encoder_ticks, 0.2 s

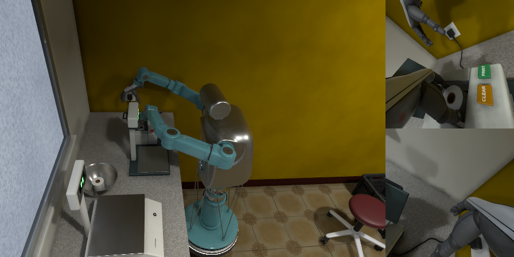R joints 92 57 -53 84 -113 92 -145, 583 -396 1109, -7 11 -99, 97 -24 -10, 96, tips 15 -12 123, 21 106 124, 4 106 125. L joints 105 -19 -93 56 78 -58 35, 515 -227 1011, 0 0 -100, -71 71 0, 36, tips 15 -12 125, 15 -80 125, 6 -44 63. Torso joints 278. Camera 459 1283 2178, -15 -78 -61, -99 12 9
3095,2692,1444,3002,761,3099,401,96,15,-12,123,21,106,124,4,106,125,3245,1837,989,2683,2933,1391,2446,36,15,-12,125,15,-80,125,6,-44,63,278

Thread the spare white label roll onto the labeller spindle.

3095,2692,1444,3003,761,3099,401,96,15,-12,123,21,106,124,4,106,125,3239,1838,986,2686,2927,1396,2449,20,16,-38,120,18,-54,120,6,-44,63,278
